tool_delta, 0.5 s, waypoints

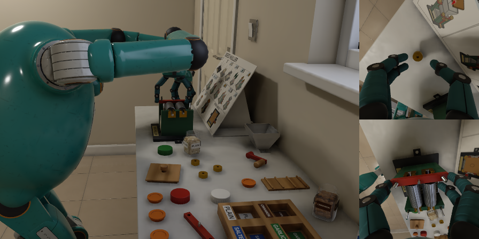R -16 343 1277, 0 100 -2, 100 0 3, 102, tips 0 -64 145, 12 63 145, -12 47 147. L 22 413 1517, 0 100 0, 79 0 -62, 45, tips 0 32 145, 12 -31 147, -12 -30 147. Base. Camera 1284, 1 32 95, 100 -2 0

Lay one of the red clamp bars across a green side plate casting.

R499500502500500500506t500496500i500504500m500504500 L500500500t500500500i500500500m500500500
